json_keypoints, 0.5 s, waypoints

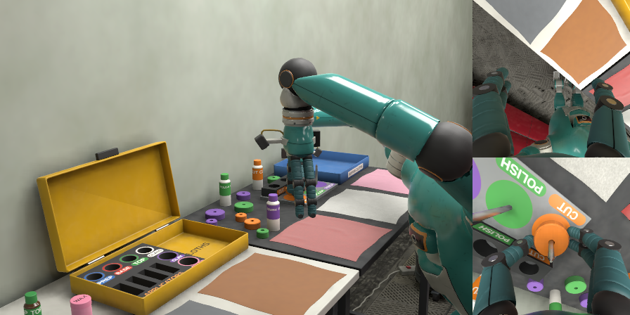R 373 -489 47, 1 0 -100, 1 100 0, 50, tips 0 -34 145, 12 32 146, -12 33 146. L 502 208 247, 0 0 -100, 0 -100 0, 126, tips 0 75 145, 12 -74 147, -12 -74 147. Base. Camera 708 1255 597, -8 -97 -24, -100 9 -3
{"right": {"points": [372.5, -488.4, 167.0, 373.0, -524.0, 47.2, 373.6, -453.9, 46.9], "thumb": [0.0, -34.5, 145.2], "index": [11.5, 32.1, 146.2], "middle": [-11.5, 33.3, 146.4]}, "left": {"points": [502.1, 208.0, 366.5, 502.1, 134.8, 246.6, 502.0, 280.9, 246.5], "thumb": [0.0, 75.1, 145.4], "index": [11.5, -74.1, 146.5], "middle": [-11.5, -74.1, 146.5]}, "base": [0.0, 0.0, 0.000]}

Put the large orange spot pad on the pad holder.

{"right": {"points": [372.2, -488.4, 150.7, 373.0, -521.9, 30.9, 373.5, -455.8, 30.6], "thumb": [0.0, -32.9, 145.3], "index": [11.5, 31.3, 146.0], "middle": [-11.5, 30.4, 146.6]}, "base": [-0.1, -0.1, 0.000]}
